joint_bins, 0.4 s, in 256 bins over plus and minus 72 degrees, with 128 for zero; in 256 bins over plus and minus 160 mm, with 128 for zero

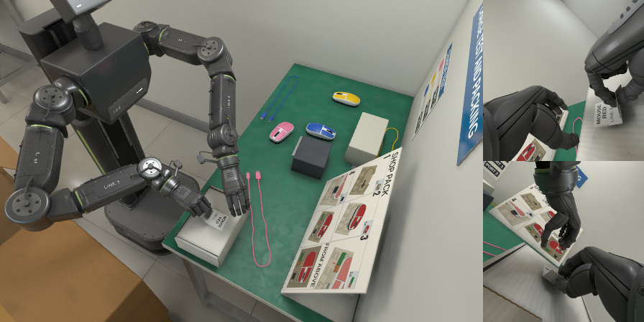R joints 66 60 -83 123 4 -66 88, 566 -209 892, 51 0 -86, 86 -6 51, 0, tips 12 35 104, 19 44 105, 5 44 105, -9 36 47, -18 35 43. L joints 98 0 -114 66 62 -18 44, 639 -167 921, 33 -22 -92, -55 74 -37, 44, tips 13 -11 104, 18 -67 105, 3 -67 105, -10 -68 102, -23 -70 92. Torso joints 645. Base. Camera 870 -538 1676, -30 55 -78, 88 48 -1

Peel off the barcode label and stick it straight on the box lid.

130 128 126 128 129 128 129 0 128 128 128 128 128 128 128 128 128 128 128 128 128 128 128 126 128 131 127 127 126 125 139 128 128 128 128 128 128 128 128 128 128 128 128 128 128 128 129 128 128 128
